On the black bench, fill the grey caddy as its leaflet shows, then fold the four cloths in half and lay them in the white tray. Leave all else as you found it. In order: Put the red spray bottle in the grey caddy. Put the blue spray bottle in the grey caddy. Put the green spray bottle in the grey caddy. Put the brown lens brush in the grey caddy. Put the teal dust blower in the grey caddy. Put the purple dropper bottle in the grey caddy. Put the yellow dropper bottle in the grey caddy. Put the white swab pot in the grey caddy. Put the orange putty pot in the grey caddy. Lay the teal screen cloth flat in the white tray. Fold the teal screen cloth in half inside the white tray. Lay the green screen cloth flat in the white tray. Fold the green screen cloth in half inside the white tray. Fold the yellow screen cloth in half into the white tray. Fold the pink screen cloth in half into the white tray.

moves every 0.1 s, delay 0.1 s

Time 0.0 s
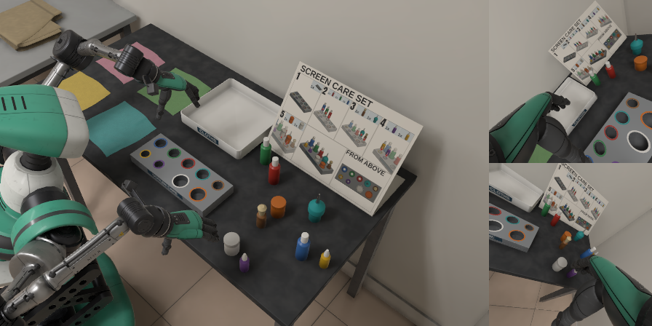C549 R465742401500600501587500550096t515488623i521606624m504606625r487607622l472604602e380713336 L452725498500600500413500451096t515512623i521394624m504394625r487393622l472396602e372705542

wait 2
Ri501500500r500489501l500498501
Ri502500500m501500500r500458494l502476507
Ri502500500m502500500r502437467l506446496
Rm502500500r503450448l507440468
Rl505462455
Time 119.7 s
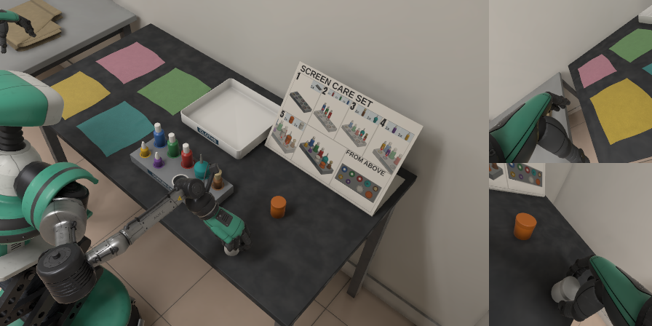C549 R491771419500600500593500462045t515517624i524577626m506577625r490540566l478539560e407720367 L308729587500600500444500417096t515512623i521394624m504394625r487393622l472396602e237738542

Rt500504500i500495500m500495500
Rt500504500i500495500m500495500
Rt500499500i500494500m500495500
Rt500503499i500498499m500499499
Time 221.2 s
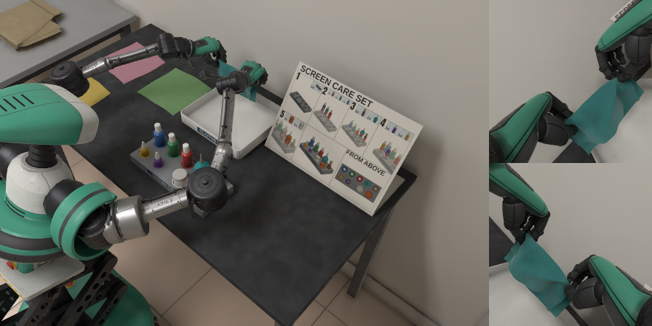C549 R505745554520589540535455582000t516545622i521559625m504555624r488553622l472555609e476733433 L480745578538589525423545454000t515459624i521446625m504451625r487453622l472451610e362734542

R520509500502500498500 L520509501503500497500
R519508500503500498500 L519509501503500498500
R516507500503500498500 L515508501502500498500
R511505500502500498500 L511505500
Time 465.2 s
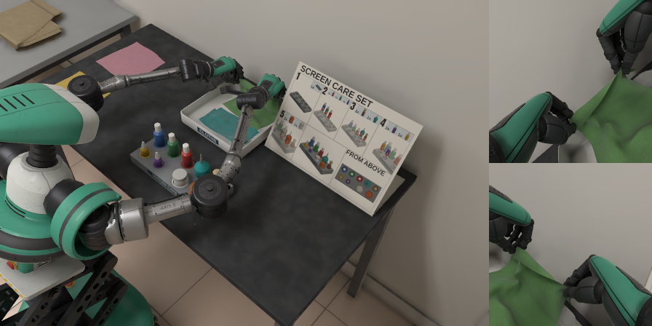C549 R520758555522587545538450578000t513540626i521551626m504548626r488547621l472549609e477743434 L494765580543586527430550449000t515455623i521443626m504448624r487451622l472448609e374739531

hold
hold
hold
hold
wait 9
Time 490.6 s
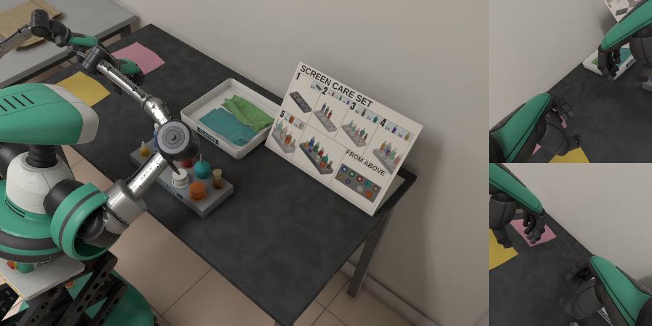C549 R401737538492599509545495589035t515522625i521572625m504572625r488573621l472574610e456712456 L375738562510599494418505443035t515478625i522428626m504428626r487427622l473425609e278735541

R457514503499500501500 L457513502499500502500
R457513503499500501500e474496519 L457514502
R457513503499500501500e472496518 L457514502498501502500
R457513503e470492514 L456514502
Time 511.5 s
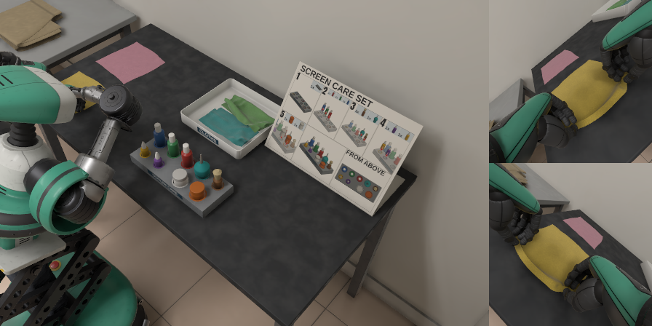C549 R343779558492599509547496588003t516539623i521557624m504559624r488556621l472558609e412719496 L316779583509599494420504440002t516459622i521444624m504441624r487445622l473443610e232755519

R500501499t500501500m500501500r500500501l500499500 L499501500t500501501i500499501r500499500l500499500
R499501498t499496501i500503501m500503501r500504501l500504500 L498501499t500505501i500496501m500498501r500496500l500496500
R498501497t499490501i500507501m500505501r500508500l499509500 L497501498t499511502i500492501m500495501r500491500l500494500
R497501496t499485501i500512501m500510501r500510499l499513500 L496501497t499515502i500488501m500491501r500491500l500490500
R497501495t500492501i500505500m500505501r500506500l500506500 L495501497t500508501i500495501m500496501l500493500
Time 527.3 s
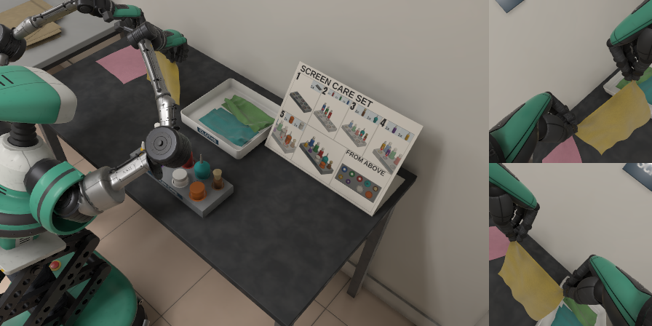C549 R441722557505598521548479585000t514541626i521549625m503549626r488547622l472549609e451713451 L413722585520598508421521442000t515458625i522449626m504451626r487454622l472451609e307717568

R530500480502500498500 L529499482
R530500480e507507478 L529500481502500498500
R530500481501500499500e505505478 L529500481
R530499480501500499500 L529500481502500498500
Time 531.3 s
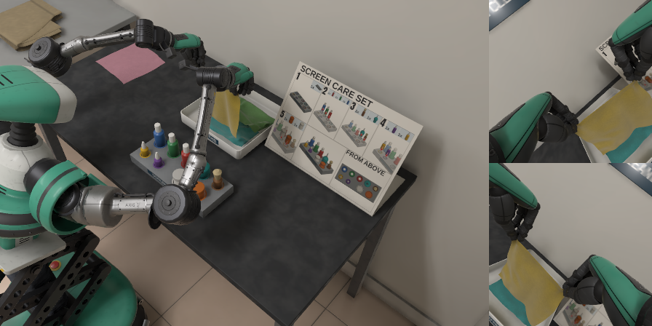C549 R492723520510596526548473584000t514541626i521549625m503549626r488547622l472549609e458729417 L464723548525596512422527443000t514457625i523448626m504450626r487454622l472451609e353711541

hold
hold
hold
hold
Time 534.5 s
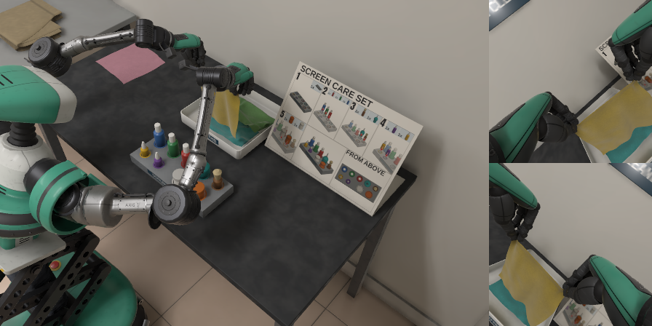C549 R492723520510596526548473584000t514541626i521549625m503549626r488547622l472549609e458729417 L464723548525596512422527444000t514458625i522448626m504450626r487454622l472451609e352711541

hold
hold
hold
hold
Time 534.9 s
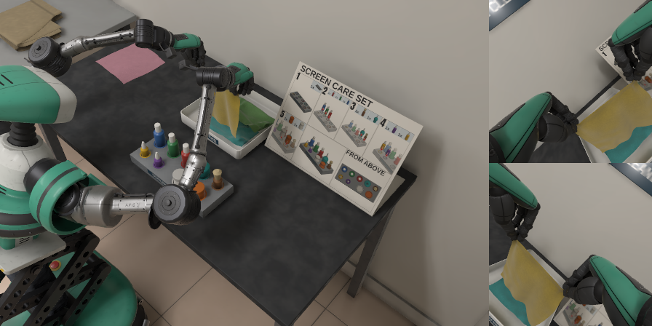C549 R492723520510596526548473584000t514541626i521549625m503549626r488547622l472549609e458729417 L464723548525596512422527444000t514457625i523448626m504450626r487454622l472451609e352711541

hold
hold
hold
hold
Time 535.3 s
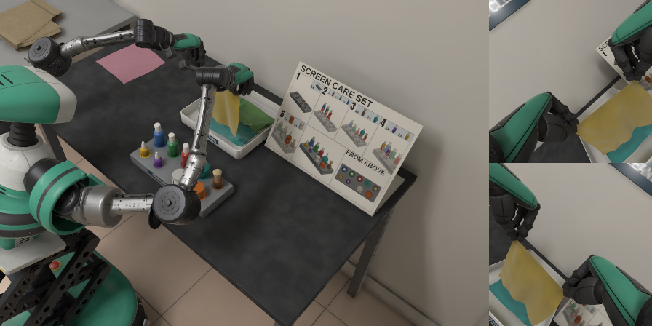C549 R492723520510596526548473584000t514541626i521549625m503549626r488547622l472549609e458729417 L464723548524596512422527444000t514457625i523448626m504450626r487454622l472451609e352711541

hold
R500502500 L499502499
R500505501 L498505499
R500509501 L496508498
R500511502 L495510498
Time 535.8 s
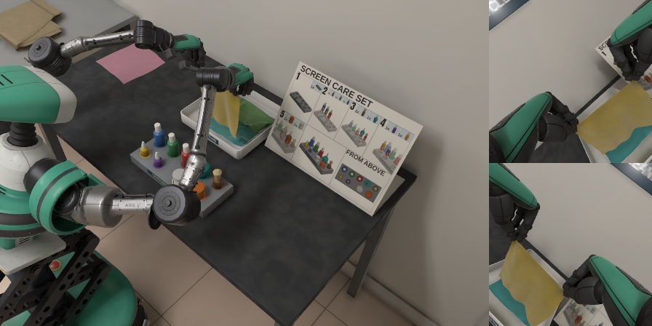C549 R492724520510596526548473584000t514541626i521549625m503549626r488547622l472549609e458729417 L464724548525596512422527444000t514457625i522448626m504450626r487454622l472451609e352711542

R500511503e499501496 L495512498
R501511503 L496512498
R502510503 L497510500
R502509503 L499509501
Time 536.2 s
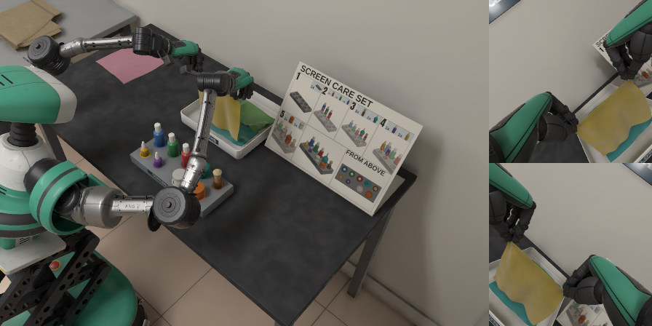C549 R492729521510596526548473584000t514541626i521549625m503549626r488547622l472549609e458730416 L462729547525596512422527444000t514457625i522448626m504450626r487454622l472451609e350713545

R502508503 L502508503
R503506504 L503506505
R504506504 L504506507501500499500
R504506504 L505506507
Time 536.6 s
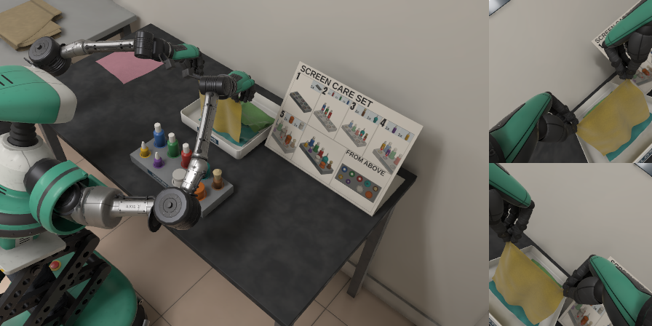C549 R493733523510596526548473584000t514541626i521549625m503549626r488547622l472549609e458731416 L462733548524596512422527443000t514457625i522448626m504450626r487454622l472451609e350714547

R504506504501500499500 L506506507
R504505504 L506505507
R504505504 L505506507
R504505505 L505506508
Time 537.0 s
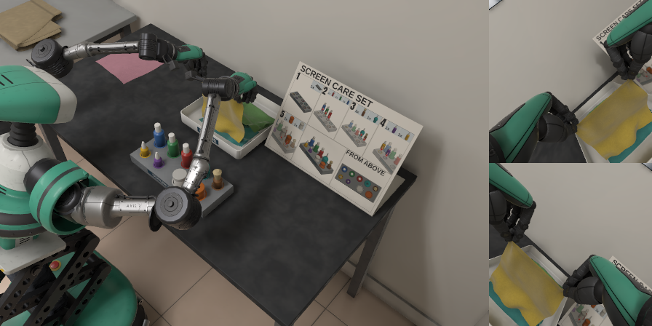C549 R495736525510596527547472583000t514541626i521549625m503549626r488547622l472549609e459732417 L465735551525596513422528444000t514457625i522448626m504450626r487454622l472451609e351716546

R504506505 L505506508501500499500
R504506505501499499500 L505506507
R504506504 L505507507
R504506504 L506506507
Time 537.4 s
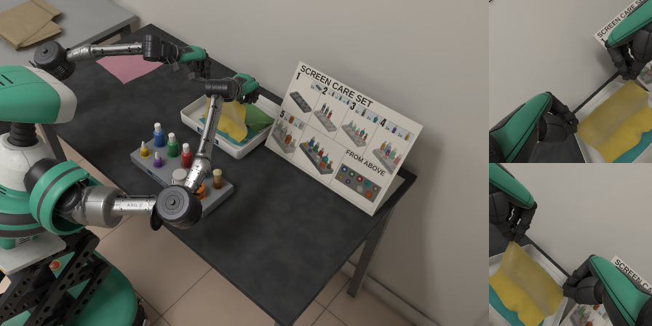C549 R497738527510596527547472583000t514541626i521549625m503549626r488547622l472549609e459733418 L467738553526596514422529444000t514458625i522448626m504450626r487454622l472451609e353718546

R505507505 L506506507
R505506504501500499500 L505506507501500499500
R503505503 L504505506
R502503502 L503503504
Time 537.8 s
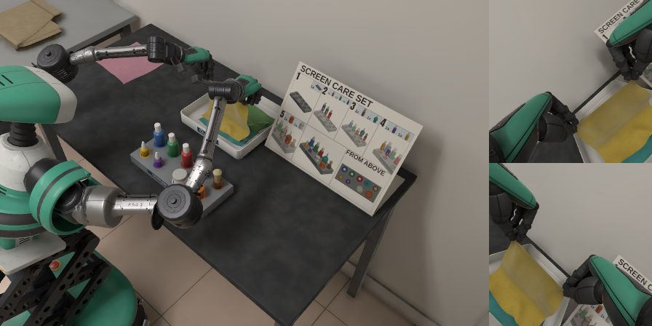C549 R499741529511595528547470583000t514541626i521549625m503549626r488547622l472549609e460733419 L470741556526595514423530444000t514458625i522448626m504450626r487454622l472451609e354721546

L501501502
hold
R500500500
hold
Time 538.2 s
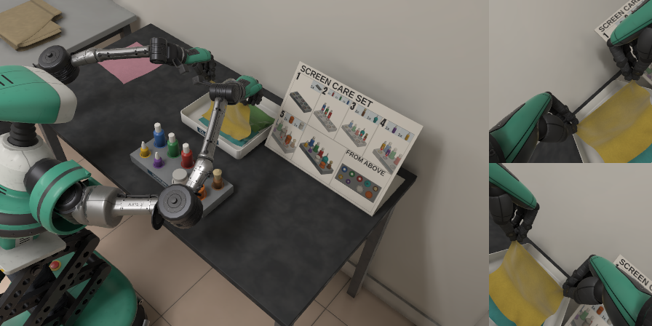C549 R499742530511595528546470583000t514541626i521549625m503549626r488547622l472549609e460734420 L471742557527595515423530444000t514458625i522448626m504450626r487454622l472451609e355721545

hold
hold
hold
L499500501
R501501500 L501501502
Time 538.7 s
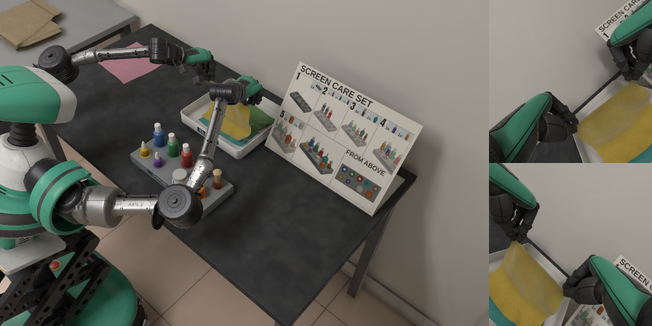C549 R499742530511595528546470583000t514541626i521549625m503549626r488547622l472549609e460734420 L471742557527595515423530444000t514458625i522448626m504450626r487454622l472451609e355721545

R502503502 L502503503
R503505503 L504505505501500500500
R504506505501500499500 L505507507e503502497
R505507505 L505508507501500499500e503501498
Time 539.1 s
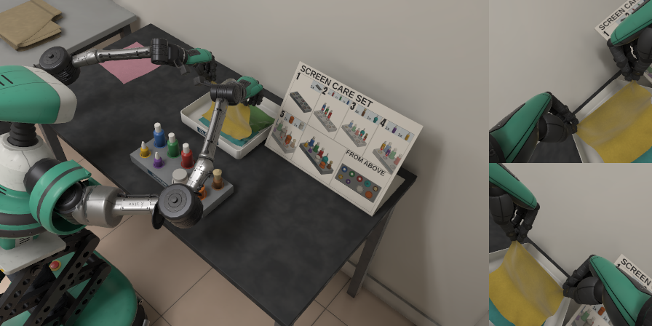C549 R500744531511595528546470583000t514541626i521549625m503549626r488547622l472549609e460734420 L472744559527595515423531444000t514458625i522448626m504450626r487454622l472451609e356722545

R505508505 L505507508
R505509505 L505507508
R505508505501500499500 L505508508501499500500
R505507505 L505508507
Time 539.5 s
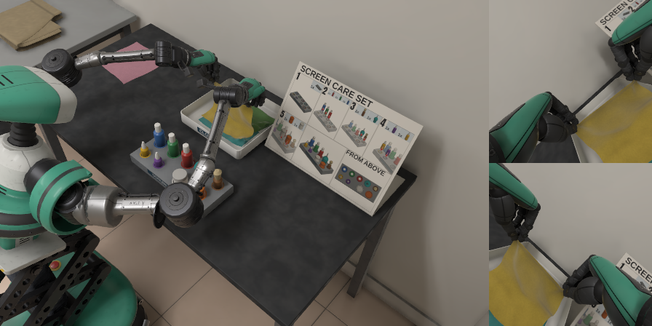C549 R502747533512595529546469583000t514541626i521549625m503549626r488547622l472549609e460735422 L474747561528595516423532445000t514458625i522448626m504450626r487454622l472451609e357724544

R505507505 L506507507501500499500
R505508505 L506507508
R505508505501500499500 L505509508501500499500
R504507504e500499501 L504508506
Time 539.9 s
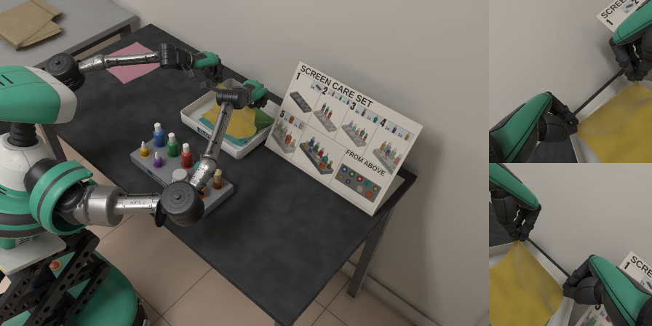C549 R504750536512595530546468583000t514541626i521549625m503549626r488547622l472549609e461736424 L476750564528595517423533445000t514458625i523448626m504450626r487454622l472451609e360727542

R502507502 L502506504
R501505500 L500505502
R499505498 L498506500
R497505495499500501500 L496505497499500501500
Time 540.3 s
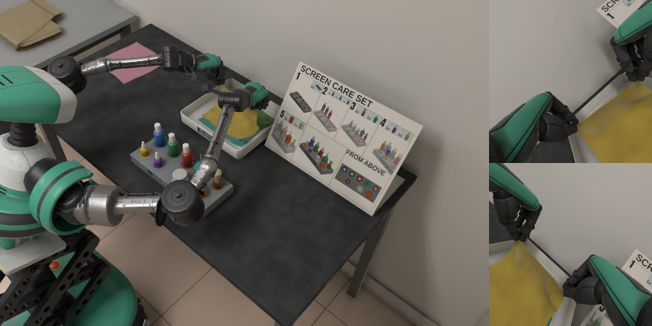C549 R505754537513594531546467582000t514541626i521549625m503549626r488547622l472549609e461736424 L478754566529594517424533445000t514458625i523448626m504450626r487454622l472451609e361728541

R494504492497500502500 L493504494497500503500
R492503491496500503500 L492503492497500503500
R492503490496500503500 L491503491497500503500
R492503490497500503500 L491502491496500503500
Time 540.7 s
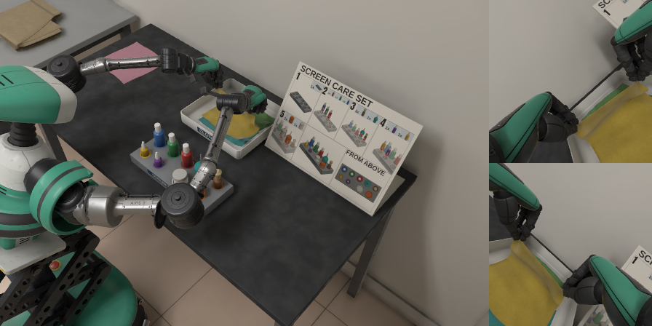C549 R503756535511596528547471583000t514541626i521549625m503549626r488547622l472549609e460737422 L476756564526595514423530444000t515457625i523448626m504450626r487454622l472451609e359729544

R491503490497500503500 L491502491496500503500
R492503490496500503500 L492503491497500503500
R492504491496500503500 L492505492497500503500
R493505492497500503500 L493507493497500503500
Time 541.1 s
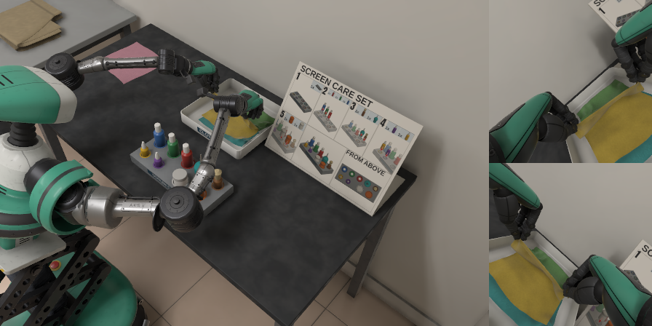C549 R500758531507597524548476584000t514541626i521549625m503549626r488547622l472549609e460737420 L473757560523597510422524443000t515457625i523448626m504450626r487454622l472451609e357728546

R494507493497500503500 L493508494497500503500
R494508493497500503500 L494508494497500503500
R494508493497500502500 L494507494497500503500
R494508493497500502500 L494508494497500503500e498499502
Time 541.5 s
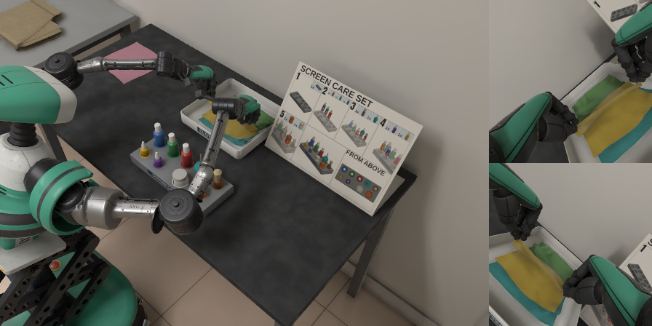C549 R497761528503598519549483585000t514541626i521549625m503549626r488547622l472549609e460738418 L470761557518598506421518441000t515457625i523448626m504450626r487454622l472451609e356729547

R494508493497500503500 L494507495497500502500
R495507494 L495506496498500502500
R497504496499500501500 L497504497
L498502498499500501500
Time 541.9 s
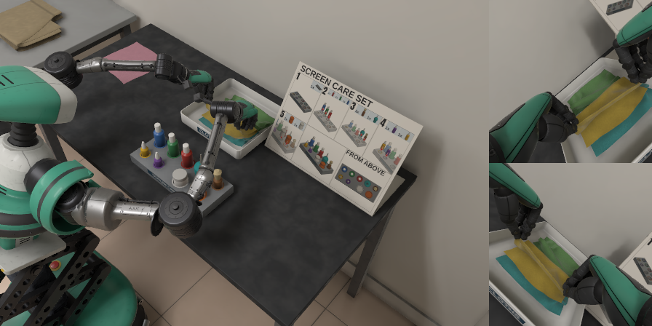C549 R494765525500599515550487586000t514541626i521549625m503549626r488547622l472549609e460738416 L467765554515599502421513441000t515457625i523448626m504450626r487454622l472451609e355729548

hold
hold
hold
R500500499
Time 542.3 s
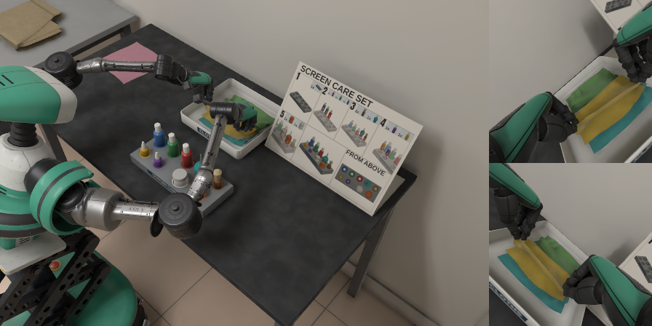C549 R494765524499599515550488586000t514541626i521549625m503549626r488547622l472549609e460739416 L467765554514599501420512441000t515457625i523448626m504450626r487454622l472451609e355729548

hold
hold
hold
hold
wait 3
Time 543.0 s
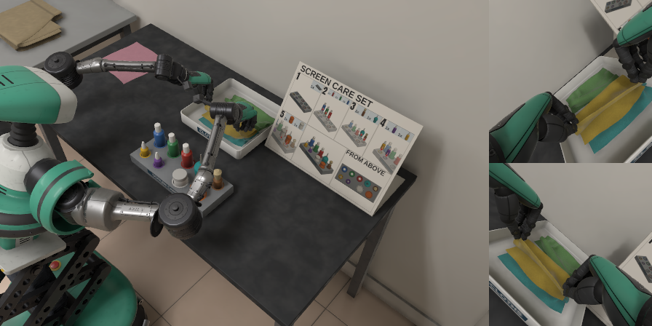C549 R494765524499599515550488586000t514541626i521549625m503549626r488547622l472549609e460739416 L467765554514599501420512441000t515457625i523448626m504450626r487454622l472451609e355729548

hold
hold
R499500499499500501500 L499500500
R499502498 L499502499499500501500
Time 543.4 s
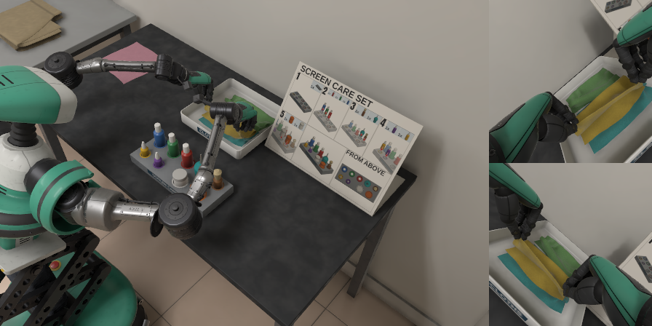C549 R494765524499599515550488586000t514541626i521549625m503549626r488547622l472549609e460739416 L467765554514599501420512441000t515457625i523448626m504450626r487454622l472451609e355729548

R498503497498499501500 L498504498
R497504497498499502500 L497504497498501502500
R497505497498500502500 L496505498498500502500
R497505496498500502500 L497505498498500502500
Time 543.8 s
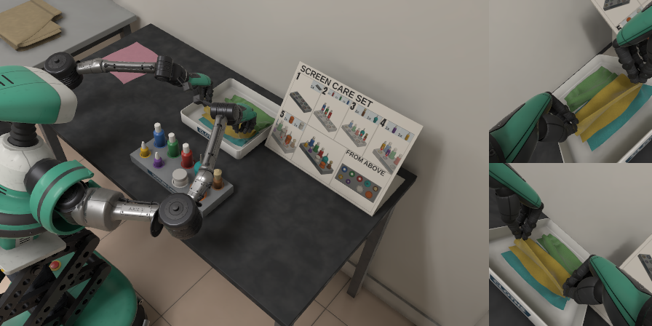C549 R493767523497599512549491586000t514541625i521549625m503549626r488547622l472549609e460739416 L466767553512599499420510441000t515457625i523448626m504450626r487454622l472451609e355730549

R497505496498500502500 L497505497498500502500
R497505497498500501500 L497505497498500502500
R498505497498500501500 L497505498498500501500
R498504497498500501500 L498504499498500501500
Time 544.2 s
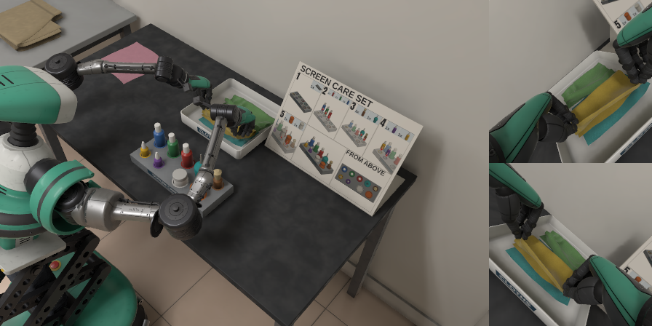C549 R492769522495599510550494586000t514541625i521549625m503549626r488547622l472549609e460739416 L465769552510599496420506440000t515457625i523448626m504450626r487454622l472451609e355731549

R499504498498500501500e499497498 L498504499
R499504498499500501500 L498504498499500501500
R499502498499500501500 L499503499499500501500
R499503498 L499503499499500501500
